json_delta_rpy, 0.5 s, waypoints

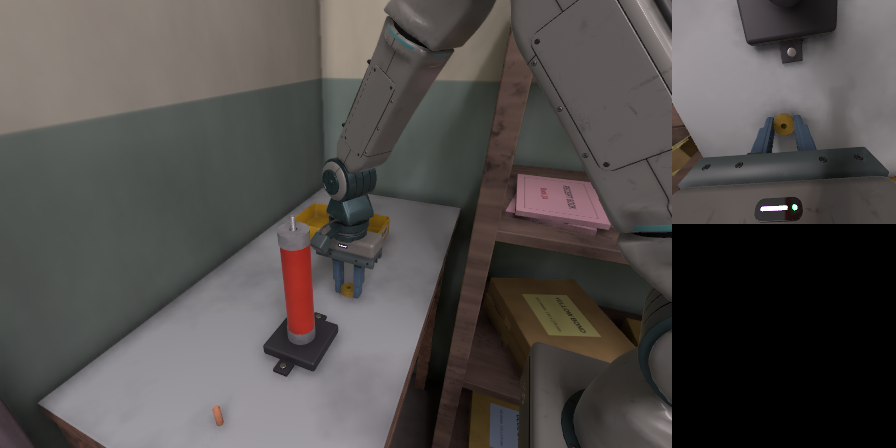R 477 -159 15, 1 -1 -100, 100 -1 1, 27. Camera 255 323 424, 41 -79 -46, -89 -45 -1

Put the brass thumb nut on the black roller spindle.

{"arm": {"position": {"x": 0.2, "y": 1.1, "z": 35.8}, "rotation": {"roll": 0.0, "pitch": 0.0, "yaw": 4.5}, "grip": 0.16}}
